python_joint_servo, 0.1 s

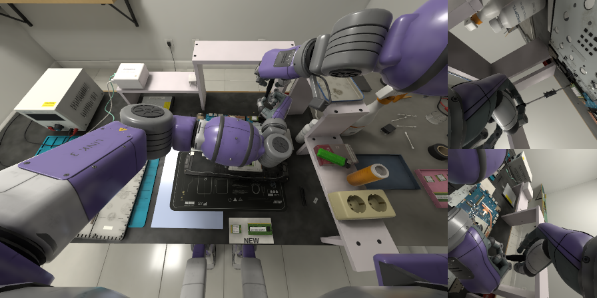R joints 134 57 -113 125 46 -43 12, 535 -140 202, 53 -24 -81, 41 91 -1, 21, tips 15 29 125, 23 64 125, 6 65 125, -10 40 66. L joints 90 -2 -104 88 -30 -86 20, 549 -135 138, 90 43 -11, -44 89 -9, 0, tips 17 -40 106, 18 -57 108, 7 -44 63, -10 -43 56. Torso joints 382. Base. Head 0 63. Camera 164 0 501, 46 0 -89, 0 -100 0
right.servo_j([2.333, 0.994, -1.973, 2.186, 0.803, -0.755, 0.210])
right.gripper.move(0.021)
right.move_thumb(0.015, 0.029, 0.125)
right.move_index(0.023, 0.064, 0.125)
right.move_middle(0.006, 0.065, 0.125)
right.move_ring(-0.010, 0.040, 0.066)
left.servo_j([1.563, -0.027, -1.814, 1.544, -0.516, -1.495, 0.344])
left.gripper.move(0.000)
left.move_thumb(0.017, -0.040, 0.106)
left.move_index(0.018, -0.057, 0.108)
left.move_middle(0.007, -0.044, 0.063)
left.move_ring(-0.010, -0.043, 0.056)
torso.move(0.382)
base.move(0.000, 0.000, 0.000)
head.move(-0.001, 1.099)

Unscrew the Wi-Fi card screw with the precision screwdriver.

right.servo_j([2.265, 0.835, -1.890, 2.207, 0.653, -1.191, 0.674])
left.servo_j([1.562, -0.027, -1.816, 1.541, -0.517, -1.494, 0.346])
left.move_thumb(0.023, -0.064, 0.085)
left.move_index(0.026, -0.029, 0.085)
left.move_ring(-0.010, -0.042, 0.057)
head.move(-0.002, 1.097)
